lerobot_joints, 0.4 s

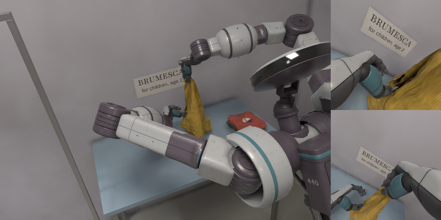R joints 146 27 -101 104 67 -81 88, 776 23 405, 17 -2 -98, 97 -14 17, 0, tips 23 51 154, 31 66 156, 6 60 154. L joints 139 42 -140 106 138 22 41, 819 63 181, 17 -89 -43, -98 -19 0, 45, tips 21 -25 153, 30 -91 154, 6 -91 155. Torso joints 421. Base. Camera -385 609 1030, 80 -30 -53, -42 -90 -13
{"right_j1.pos": 146.3, "right_j2.pos": 26.7, "right_j3.pos": -101.3, "right_j4.pos": 104.4, "right_j5.pos": 67.1, "right_j6.pos": -81.2, "right_j7.pos": 88.3, "right_grip.pos": 0, "right_thumb_x.pos": 23.1, "right_thumb_y.pos": 51.3, "right_thumb_z.pos": 153.6, "right_index_x.pos": 31.2, "right_index_y.pos": 66.4, "right_index_z.pos": 155.8, "right_middle_x.pos": 6.5, "right_middle_y.pos": 60.3, "right_middle_z.pos": 153.8, "left_j1.pos": 139.3, "left_j2.pos": 41.6, "left_j3.pos": -140.0, "left_j4.pos": 105.7, "left_j5.pos": 138.3, "left_j6.pos": 22.2, "left_j7.pos": 40.7, "left_grip.pos": 38, "left_thumb_x.pos": 21.4, "left_thumb_y.pos": -25.4, "left_thumb_z.pos": 153.1, "left_index_x.pos": 30.0, "left_index_y.pos": -90.8, "left_index_z.pos": 154.4, "left_middle_x.pos": 5.5, "left_middle_y.pos": -91.1, "left_middle_z.pos": 154.5, "t1.pos": 420.6, "forward.pos": 0.0, "left.pos": 0.0, "turn_left.pos": 0.0}

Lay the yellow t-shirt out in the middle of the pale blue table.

{"right_j1.pos": 146.3, "right_j2.pos": 26.7, "right_j3.pos": -101.3, "right_j4.pos": 104.4, "right_j5.pos": 67.1, "right_j6.pos": -81.2, "right_j7.pos": 88.3, "right_grip.pos": 0, "right_thumb_x.pos": 25.7, "right_thumb_y.pos": 85.4, "right_thumb_z.pos": 137.5, "right_index_x.pos": 28.1, "right_index_y.pos": 41.0, "right_index_z.pos": 143.7, "right_middle_x.pos": 6.6, "right_middle_y.pos": 51.2, "right_middle_z.pos": 148.1, "left_j1.pos": 139.2, "left_j2.pos": 39.4, "left_j3.pos": -140.0, "left_j4.pos": 104.9, "left_j5.pos": 140.3, "left_j6.pos": 23.0, "left_j7.pos": 40.4, "left_grip.pos": 38, "left_thumb_x.pos": 21.5, "left_thumb_y.pos": -25.2, "left_thumb_z.pos": 153.2, "left_index_x.pos": 30.0, "left_index_y.pos": -90.9, "left_index_z.pos": 154.3, "left_middle_x.pos": 5.6, "left_middle_y.pos": -90.4, "left_middle_z.pos": 154.4, "t1.pos": 420.6, "forward.pos": -0.1, "left.pos": 0.0, "turn_left.pos": 0.0}
